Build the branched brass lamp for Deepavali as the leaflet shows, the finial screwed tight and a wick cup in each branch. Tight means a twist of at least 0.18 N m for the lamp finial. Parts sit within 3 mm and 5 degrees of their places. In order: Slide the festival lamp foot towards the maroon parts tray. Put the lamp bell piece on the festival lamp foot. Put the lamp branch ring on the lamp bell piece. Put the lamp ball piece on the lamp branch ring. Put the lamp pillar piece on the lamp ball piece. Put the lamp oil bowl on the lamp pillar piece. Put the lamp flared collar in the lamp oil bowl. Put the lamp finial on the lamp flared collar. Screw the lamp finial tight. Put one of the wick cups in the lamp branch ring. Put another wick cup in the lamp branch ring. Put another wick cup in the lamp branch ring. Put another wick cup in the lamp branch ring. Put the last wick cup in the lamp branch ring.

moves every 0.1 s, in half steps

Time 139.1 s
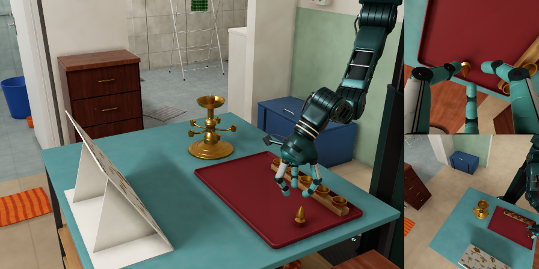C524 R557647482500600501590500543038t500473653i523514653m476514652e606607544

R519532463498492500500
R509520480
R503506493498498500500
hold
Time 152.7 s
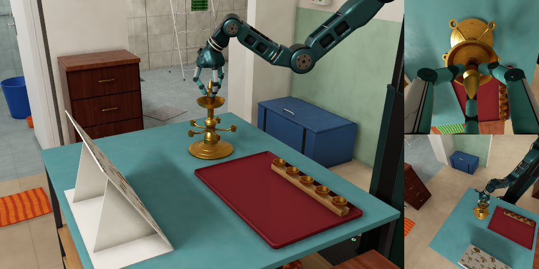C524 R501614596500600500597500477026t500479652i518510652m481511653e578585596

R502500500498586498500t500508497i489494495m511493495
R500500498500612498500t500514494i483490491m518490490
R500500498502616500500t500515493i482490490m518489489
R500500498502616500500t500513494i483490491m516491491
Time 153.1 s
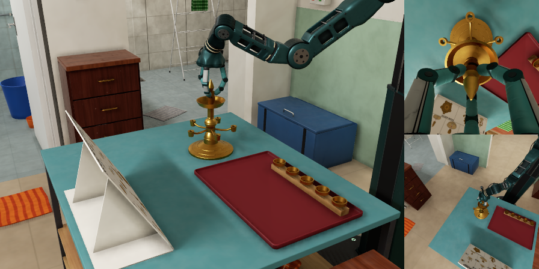C524 R501614596499600499554500416021t500481651i516509651m484509651e573580591

R500498500502616500500i485491492m515492492
R498498500502614498500t500511495m514492493
R498498500500608498500t500510496i487492494m512493494
R500498500500576500500t500505498i494496497m506497497
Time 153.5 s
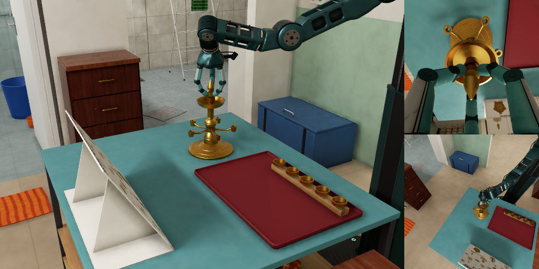C524 R501614596500600500480500402021t500481652i516509652m484509652e564564588

Rt500499500i499500500m499500500
R500500500500476500500i501500500
R500500500500426500500t500498500i501501500m499501500
R502500500500396500500t500498500i501501500m498501500
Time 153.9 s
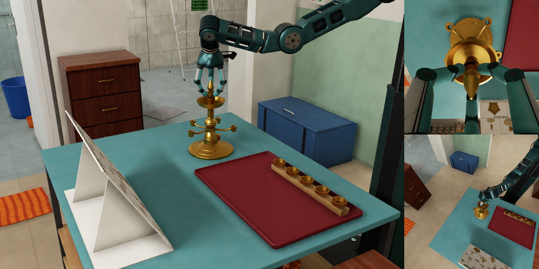C524 R501614596500600500506500400026t500478652i518510652m482510652e565566588

R502500500500386500500t500497499i502501499m497502499
R500500502500384500500
R500500502500382502500t500499500i502501500m498501500
R500500502500382502500t500499501i502501501m498501501
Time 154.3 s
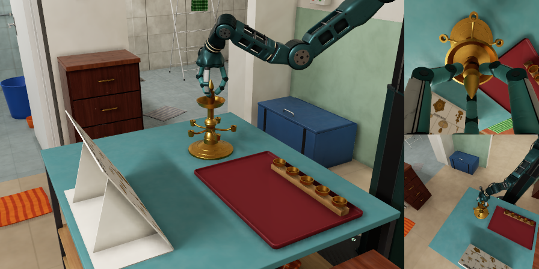C524 R501614596500600500577500437031t500476651i520511652m480512651e574580591

R502502502500384500500t500498501m498501501
R500500502500414500500t500503501i497498501m503499501
R500500502500460502500
R500502500498520500500t500505500
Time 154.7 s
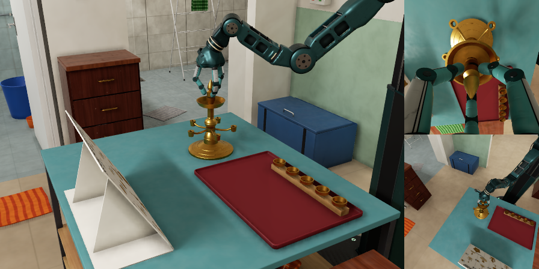C524 R501614596500600500598500479027t500478653i518510653m481511653e578585596

R500502500498574500500t500503499i495497498m504498498
R500498498500606500500t500509496i488493494m512493494
R500500498502616500500t500510496i487492493m513493494
R498498498502618500500t500510496
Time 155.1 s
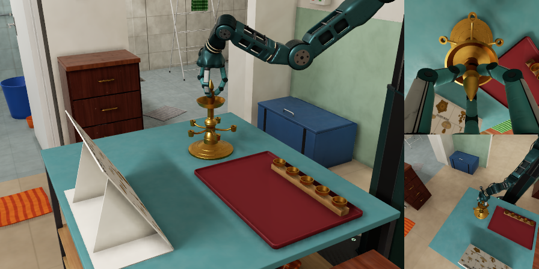C524 R501614596500600499560500420022t500481652i516509652m483510651e574581591

R498498498500618500500t500510496i486492493m512493494
R500498498500614500500
R498498500502608498500t500509496i487492493
R498498500502590498500t500508496i488493494m510494495
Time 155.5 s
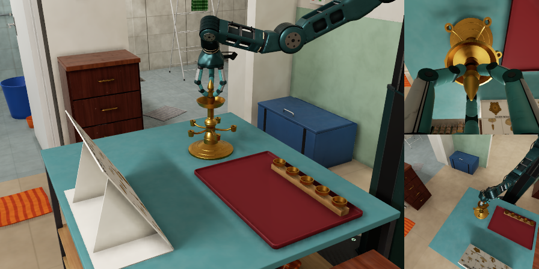C524 R501614596500600500486500401021t500481652i516509652m484509651e565566588

R500496500502550500500t500508497
R500496500500518500500i489493495m509495496
hold
Rt500508497
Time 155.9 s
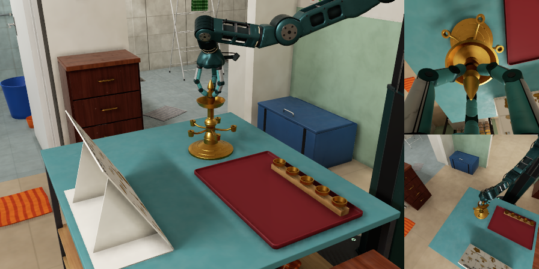C524 R501614596500600500472500404022t500481652i516509652m483510652e562559588

R500498500500498500500t500505498i493496497m506497498
Rt500501499i499499499m501499499
R498500500500482500500t500499500i501500500m499500500
R498500500500442500500t500498500i501501500m499501500
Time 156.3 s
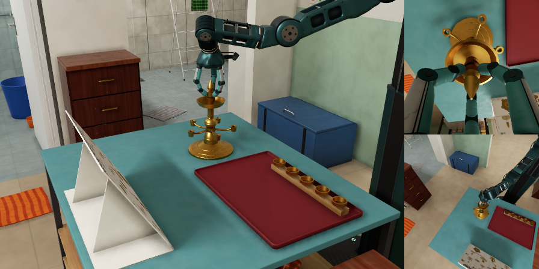C524 R501614596500600500481500402025t500479652i518510653m483510652e562561588

R500500500500406500500t500498500i501501500m498501500
R502500500500388500500t500498500i501501499m497502500
R502500500500384500500t500496500i503502499
R502502502500384500500t500497500
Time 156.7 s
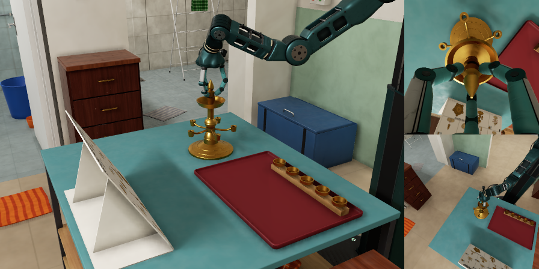C524 R501614595500600499556499417031t500476652i520512652m480512652e571576590

R503502504500384502500i503502500m499501500
R503500504500384502500m498501500
R500500502500398502500t500504500i497498500m503499500
R500500502500440500500t500505500
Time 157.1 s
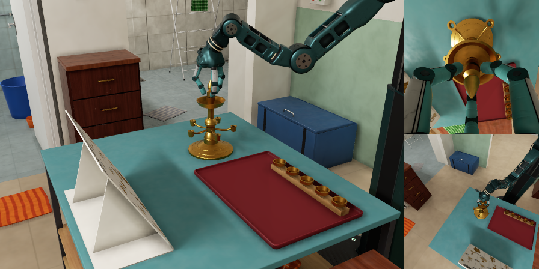C524 R501614596500600500598500478031t500477652i521512652m480512652e577585595

R500502500500494500500i496498500
R500500500500554500500t500501500i499499500m501500500
R502500498500596498500t500507497i491495496m509495496
R500500498500614500500t500514494i483490491m517490491
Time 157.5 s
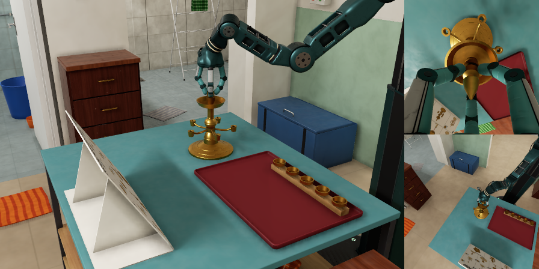C524 R501614596500600499580499440023t500480652i517510651m483510651e576583593

R500500500500618500500t500517492i480488488m520488488
R500498500500618500500i482489490m518490490
R500498500502616500500t500514493i483490490m516491491
R500498500502608500500t500513494i484491491m515491492
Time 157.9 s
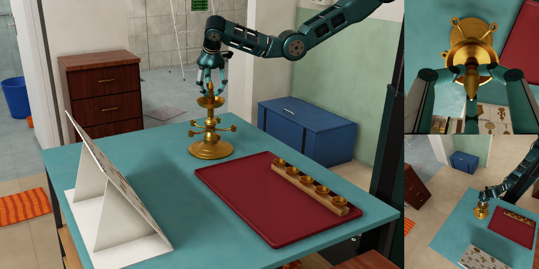C524 R501614596499600500510500400021t500481652i516509651m484509651e568572589

R500498500500598500500t500510496i488493494m512493494
R500498502500564500500t500504498i495497498m505497498
R500498502500522498500t500499500i501500500m499500500
R500498500500464498500t500499500
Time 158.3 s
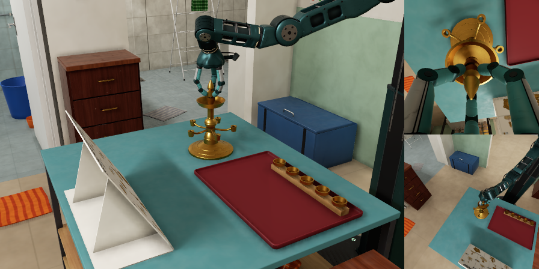C524 R501614596500600500476500403024t500480652i518510652m483510652e562560588

R500500500500418500500t500498500i501501500m499501500
R502500500500392502500t500498500i501501500m498501500
R502500500500386502500t500497500i502501500m497502500
R502500500500384500500m498501500
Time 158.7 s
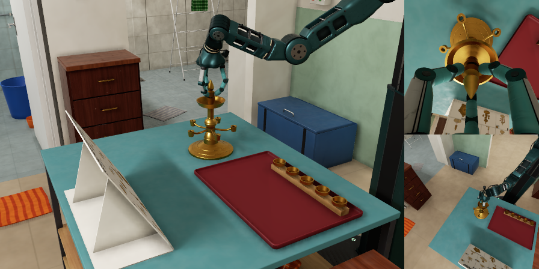C524 R501614596500600500549500413029t500477652i519511652m481511651e570575589

R500502502500384500500t500498500i502501500m498501500
R500502502500384500500t500498500i502501500m498501500
R501500504500386502500t500501500i500500501m500500501
R500498502500422502500t500504500i497498501m502499501
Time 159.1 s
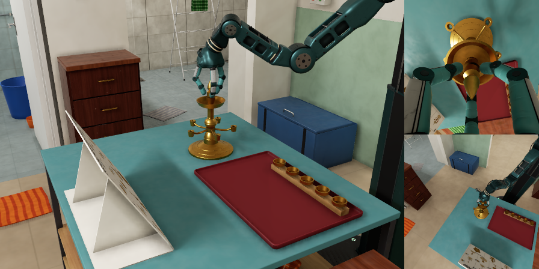C524 R501614596500600500597500474032t500476652i521512652m479512652e577584595

hold
R500502500498532500500t500504500i496498500m503498500
R500502500498582498500t500504498i493496497m507496497
R500500498500610498500t500510496i486492493m514492493
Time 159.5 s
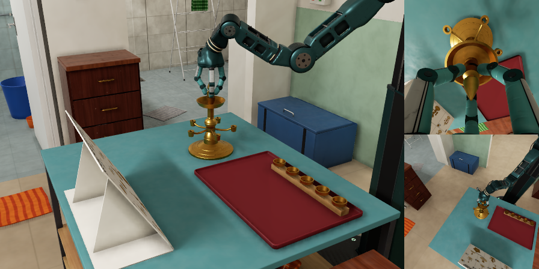C524 R501614596500600499585499447023t500480652i517510652m482510652e577584594

R500500498502616500500t500512494i485491491m516491491
R500498498502618500500t500511495m515491492
R500498498502618500500
R498498498502612500500i485491492m515491492
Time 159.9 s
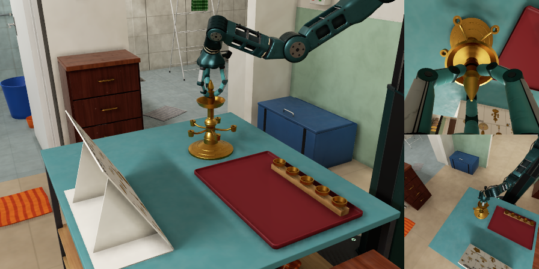C524 R501615596499600500518500402021t500481651i516509652m483510651e569574589

R498496498502606500500
R498496500500582500500t500511495
R498496500500542498500
hold
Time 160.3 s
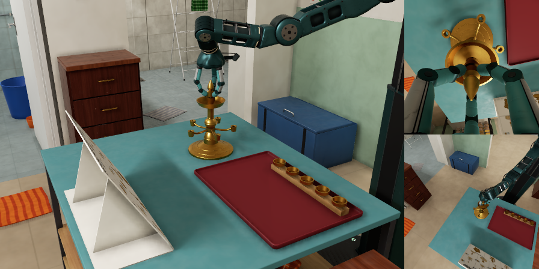C524 R501615596500600500472500404021t500481651i516509652m484510651e562560588

hold
R500496500
hold
Rt500508496i488493493m512493494
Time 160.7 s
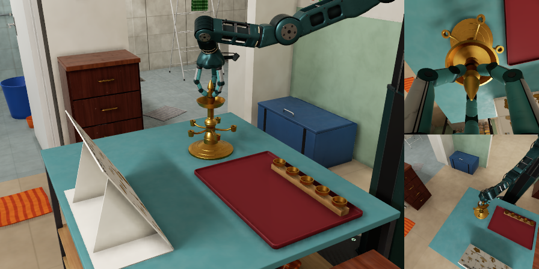C524 R501614596500600500472500404021t500481651i516509652m483510652e562559589

Rt500506498i490494495m510495496
Rt500503499i495497498m505497498
R500498500t500501500i499500500m501500500
R498498500500474500500t500500499i501500500m499500500
R500500500500432500500t500499499i501501499m499501499
R502502498500400500500t500498499i501501499m498501499
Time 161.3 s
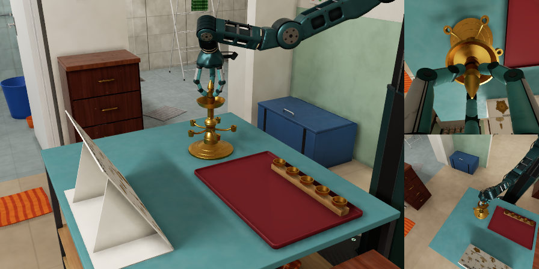C524 R501614596500600500493500400025t500479651i518511653m482510652e564565588

R502502500500388500500t500498500m497502500
R502500500500384502500t500497500i502501500
R502500502500384502500t500498500
R502502502500384500500i502501500
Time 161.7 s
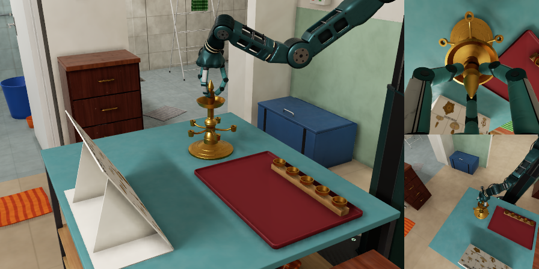C524 R501614595500600500568500426030t500476651i520511652m480512652e574580591

R501502504500384500500t500499500i502501500m498501500
R501500504500406502500t500502501i497498500m503498500
R500500502500450502500
R500500500500506500500m503498501
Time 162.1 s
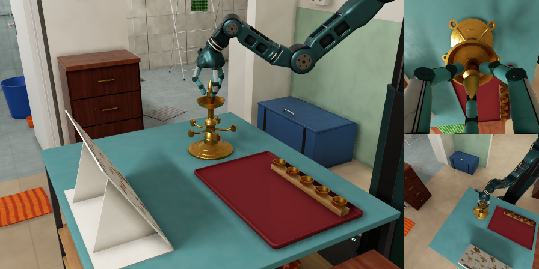C524 R501614596499600500598501480028t500477652i519511652m481511652e578585596

R500500500498564498500i500500501m500500501
R500500498498602498500t500505498i494496497m506496497
R500500498500616500500t500512495i485491492m516491491
R498500500502616500500t500517492i479488487m521488487
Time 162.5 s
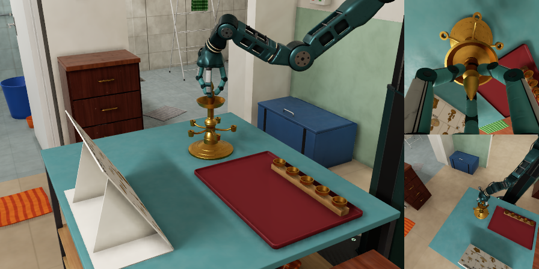C524 R501614596500600499570499429022t500480651i517510652m484510651e574581592

R498498500502618500500i479488488
R500498500502614500500m519489489
R500498500502608500500
R498496500500594498500t500510495i485492492m513492493
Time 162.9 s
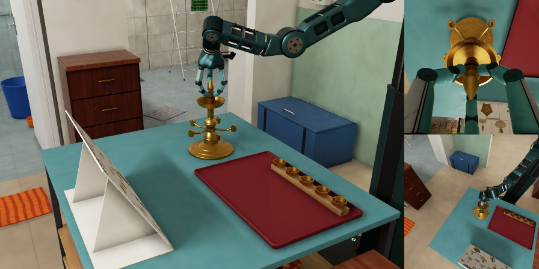C524 R501615596499600500498500400021t500481651i516509651m484509651e566567588

R500496502500558498500t500503499i496497498m504498498
R500498500500510500500t500499500i501500500m499500500
R500498500500454500500t500499500i501501500m499501500
R500498500500412500500t500498500i501501500m498501500
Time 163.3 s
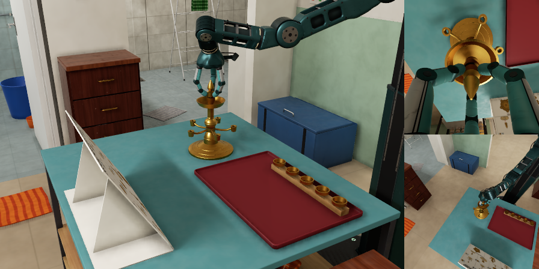C524 R501614596500600500485500401025t500479652i518510652m483510651e563563588

R502500500500390500500t500498500i501501500m498501500
R502502500500384500500
R502502502500384502500
R500500502500384502500t500499500i502501500m498501500
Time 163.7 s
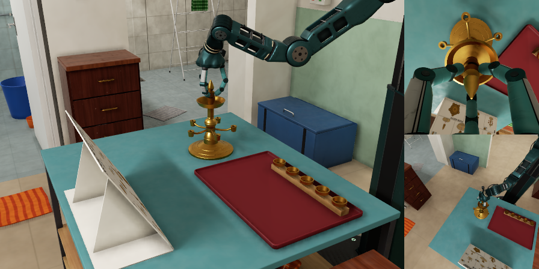C524 R501614596500600499561499421028t500477652i519511652m481511651e573579591

R500500502500382500500t500498500i503502500m497502500
R500500502500390500500t500501501i498499500m500500501
R500500502500430502500t500503501m502499501
R500500502500482502500
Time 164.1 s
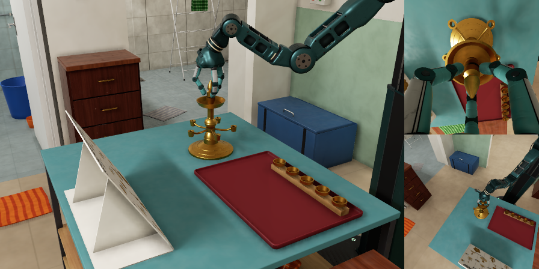C524 R501614596500600500598500480029t500477652i519511652m480511652e578585596

R502502500498544500500t500501500i499500500m501500500
R502502498498590498500t500506498i493496497m507496497
R500500498500612498500t500512495i486492493m514492493
R498500500502616500500t500515493i482490490m518490490
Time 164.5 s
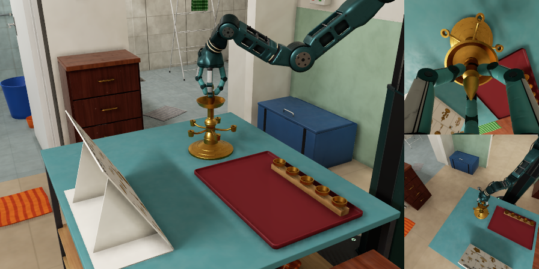C524 R501614596500600499576499435022t500480652i517510651m483510651e575582592

R498498500502618500500i483490491m516491492
R500498500502618500500t500512495i484491492m514492493
R500498500502612500500t500511495i485491492m513493493
R498498500502604498500i486492493m512493494
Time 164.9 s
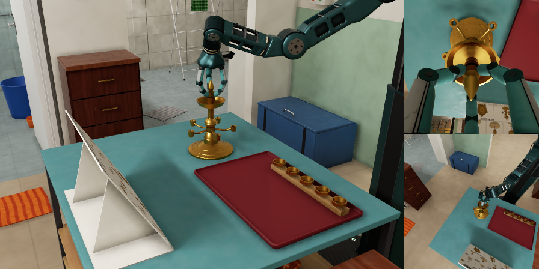C524 R501615596499600500505500400021t500481652i516509651m484509651e566569588

R500498500500574498500t500510495i487492493m511494494
R500498500500534500500t500510496i487492494m511494495
Rt500507497i490494495m508496496
R500498500500500500500t500506497i492495496m506497497
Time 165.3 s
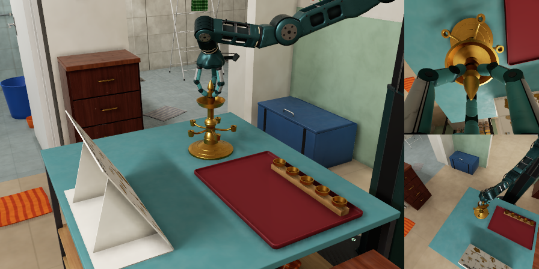C524 R501615596500600500472500404022t500481652i517510652m484509651e562559588

hold
Rt500505498i493495497m506497498
Rt500503499i497498499m503499499
R500498500500496500500t500500501i501500500m500500501
R500500500500468500500t500499500m499500500
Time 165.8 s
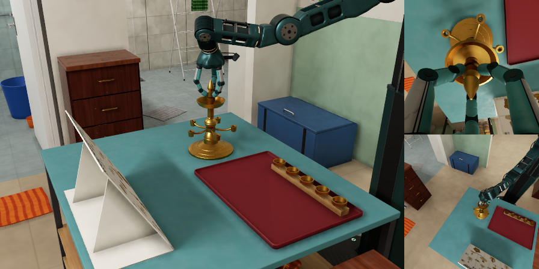C524 R501614596500600500473500404024t500480652i517510652m483510652e562559588

R500500500500428500500t500498500i501501500m499501500
R502500500500400500500t500498499i501501499m498501499
R502500500500390500500t500497499i503502499m497502499
R502502502500386500500
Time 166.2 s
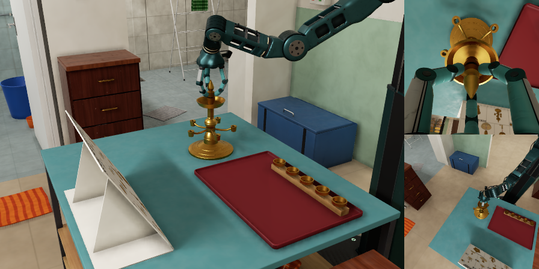C524 R501614595500600499534499406028t500477652i519511652m481511651e570574589

R501502504500384502500t500498500i502501500m498501500
R500500502500384502500t500498501i502501501m498501501
R500500502500384500500m498501501
R500500502500408500500t500504500i497499501m502499501
